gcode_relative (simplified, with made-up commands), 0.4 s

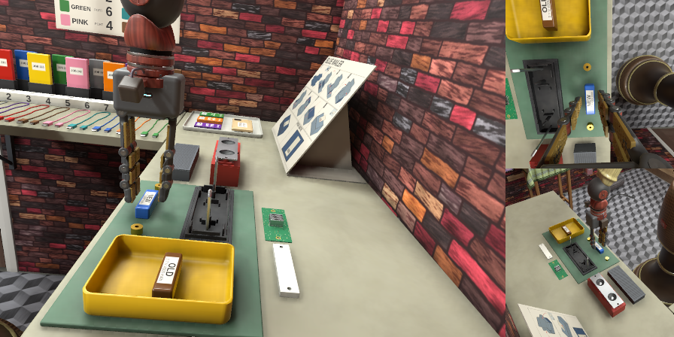R 586 102 47, -1 0 -100, -93 -36 1, 35. Camera 884 -328 286, -27 90 -35, 94 33 12

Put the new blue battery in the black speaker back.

G91 G1 X-0.4 Y0.0 Z-6.9 A-0.1 B0.2 C0.0 S9.1
